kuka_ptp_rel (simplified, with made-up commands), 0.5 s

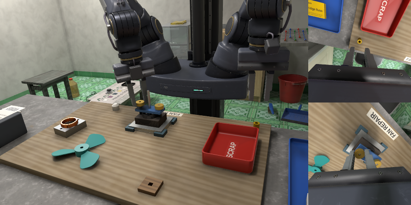R joints -10 42 18 97 -33 53 5, 458 -34 99, 0 8 -100, -67 74 6, 25. L joints 26 17 21 112 -33 54 -156, 399 293 125, 1 0 -100, 17 -98 0, 26. Torso joints 541. Base. Camera 1042 335 386, -80 -44 -40, -44 89 -9

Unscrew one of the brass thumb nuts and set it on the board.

R: PTP_REL {A1 9.70, A2 3.22, A3 14.24, A4 0.16, A5 -10.66, A6 5.02, A7 -56.38}
R: GRIP(12.9)
L: PTP_REL {A1 0.02, A2 -0.03, A3 -0.01, A4 0.06, A5 0.00, A6 -0.05, A7 0.00}
